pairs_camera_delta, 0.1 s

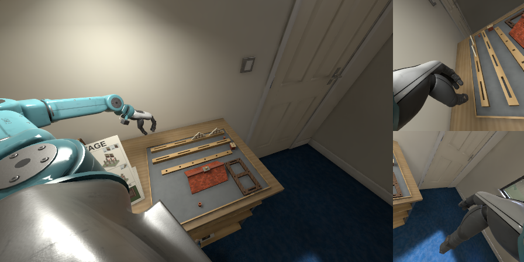R 406 193 248, 0 75 66, 68 -48 55, 96, tips 15 -12 123, 21 106 124, 4 106 125. L -248 -1 705, 3 78 63, -68 47 -55, 24, tips 15 -27 124, 21 -66 125, 4 -66 126. Base. Head 43 41. Camera 617, 0 -75 -66

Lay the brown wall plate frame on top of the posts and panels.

R: position x=+0 y=+0 z=+0 | L: position x=+57 y=+4 z=+2 rotation rx=-0.3 ry=-1.3 rz=-1.2 grip=-1 thumb thumb_x=+0 thumb_y=+0 thumb_z=+0 index index_x=+0 index_y=-1 index_z=+0 middle middle_x=+0 middle_y=+0 middle_z=+0 | base forward=+0 left=+0 turn_left=+0.0 | head pan=-0.1 tilt=+0.0
